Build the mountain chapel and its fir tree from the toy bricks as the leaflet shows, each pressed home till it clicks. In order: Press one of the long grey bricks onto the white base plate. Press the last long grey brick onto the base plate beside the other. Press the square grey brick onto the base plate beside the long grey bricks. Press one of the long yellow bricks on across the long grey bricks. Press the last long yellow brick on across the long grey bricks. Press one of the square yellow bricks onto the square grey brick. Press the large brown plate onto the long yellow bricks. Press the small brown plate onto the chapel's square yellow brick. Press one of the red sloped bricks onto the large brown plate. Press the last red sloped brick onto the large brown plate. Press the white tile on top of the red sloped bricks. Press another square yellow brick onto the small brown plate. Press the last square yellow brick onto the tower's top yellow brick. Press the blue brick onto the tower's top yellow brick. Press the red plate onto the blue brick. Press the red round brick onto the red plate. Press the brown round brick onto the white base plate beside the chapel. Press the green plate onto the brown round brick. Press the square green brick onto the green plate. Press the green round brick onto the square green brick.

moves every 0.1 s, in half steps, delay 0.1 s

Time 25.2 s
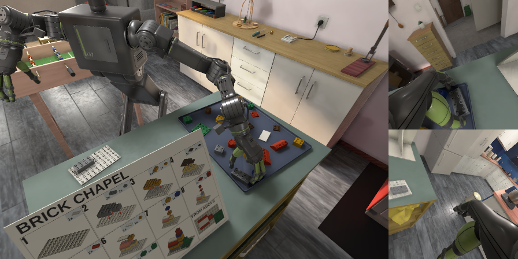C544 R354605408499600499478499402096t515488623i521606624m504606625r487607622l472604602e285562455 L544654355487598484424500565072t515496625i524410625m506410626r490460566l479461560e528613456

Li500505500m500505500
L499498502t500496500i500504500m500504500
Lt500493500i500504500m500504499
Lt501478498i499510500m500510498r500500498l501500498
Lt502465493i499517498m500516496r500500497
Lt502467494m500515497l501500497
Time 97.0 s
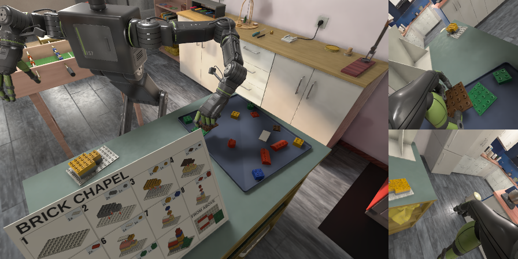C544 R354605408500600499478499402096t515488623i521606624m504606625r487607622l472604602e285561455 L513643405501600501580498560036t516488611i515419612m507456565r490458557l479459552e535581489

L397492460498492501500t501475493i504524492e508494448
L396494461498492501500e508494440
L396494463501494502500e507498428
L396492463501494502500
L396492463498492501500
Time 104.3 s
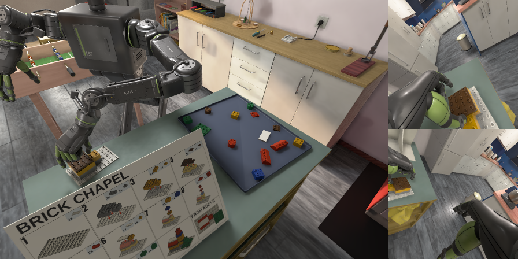C544 R354605408500600499478499402096t515488623i521606624m504606625r487607622l472604602e285561455 L403643362491599495563510577048t517495624i515409625m507456572r490460562l479461557e497588403

L470492467485500504500t498501500r500500502l500500502
L476496473490500503500r500500502
L486500487
L495506495498500501500r500499501
L500510500
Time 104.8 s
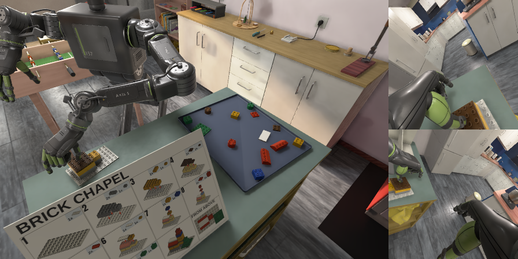C544 R354605408500600500478499402096t515488623i521606624m504606625r487607622l472604602e285561455 L397642355488598486562518576048t515496624i515409625m507457574r490460566l479461560e493589401

L501518502
L501524502
L503530503
L503536503
L504538501t502500501
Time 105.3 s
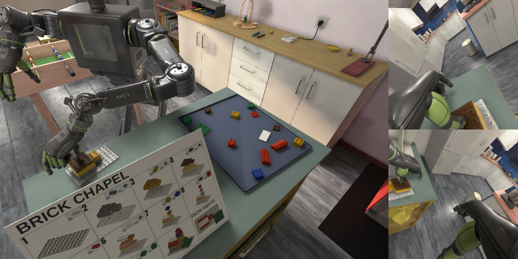C544 R354605408500600499478499402096t515488623i521606624m504606625r487607622l472604602e285561455 L397643355488598485563519576049t513497624i515409625m507457574r490460566l479461560e492591401

hold
Lt503500501
Lt503500501
L504532501
L504514501t504500501
L504496501
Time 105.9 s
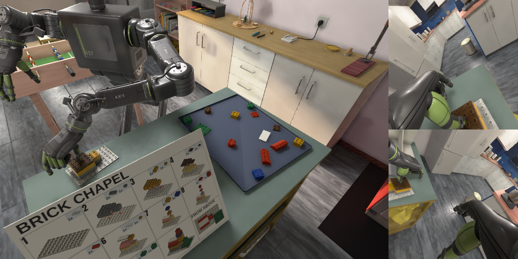C544 R354605408500600499478499402096t515488623i521606624m504606625r487607622l472604602e285561455 L397643355489599487563517576048t514496624i515409625m507457574r490460566l479461560e491590400

L502486501
L501484504t501501500
Lt499500499
L501496502t498500499
L500504500
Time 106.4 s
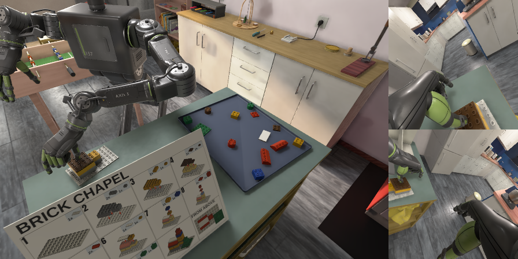C544 R354605408500600500478499402096t515488623i521606624m504606625r487607622l472604602e285561455 L397642355488598486562518576049t517497625i515409625m507457574r490460566l479461560e492590401

L500512500
L501518502
L501522502
L503528503e498510501
L502534501e498510501
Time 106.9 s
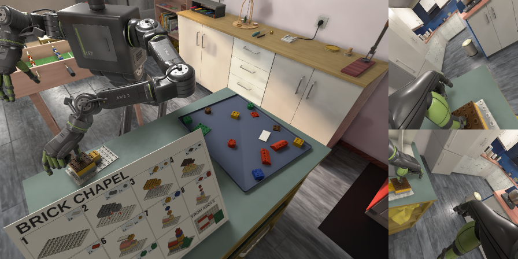C544 R354605408500600499478499402096t515488623i521606624m504606625r487607622l472604602e285561455 L397643355488598485562519576049t515497624i515409625m507457574r490460566l479461560e492591401

L502536501t501500501
hold
hold
hold
L506514500t503501501
